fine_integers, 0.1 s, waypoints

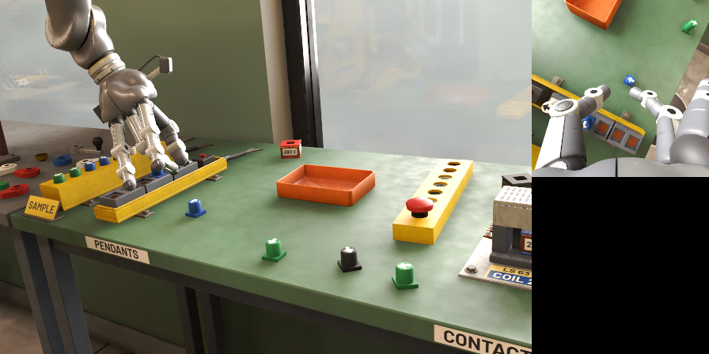R 484 175 94, 33 -39 -86, -69 -72 6, 32, tips 0 -29 176, 30 125 157, 0 26 178, -30 124 157. Base. Camera 97 -714 371, 51 79 -32, 82 -57 -10
48389,17539,9427,26162,-10359,6798,3235,0,-2922,17564,3034,12484,15691,0,2643,17778,-3034,12432,15715,0,0,0

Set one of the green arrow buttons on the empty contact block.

48148,12604,9477,25228,-12092,6343,3303,0,-2902,17567,3034,12399,15763,0,2709,17774,-3034,12348,15753,43,0,1
